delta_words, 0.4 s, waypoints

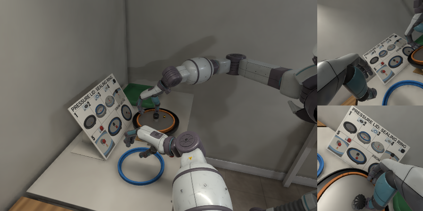R -32 621 950, 0 100 0, -98 0 21, 54, tips 15 16 153, 34 90 155, 9 90 155. L -62 562 591, -50 83 24, 73 55 -41, 45, tips 22 -25 154, 33 -90 154, 9 -91 155. Camera 730, 2 52 85, 100 -5 0

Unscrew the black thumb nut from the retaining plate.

R left 1 near 30 tipaway 0 close 8t508508501i500500500 L near 1 tipaway 0 open 1t500500500
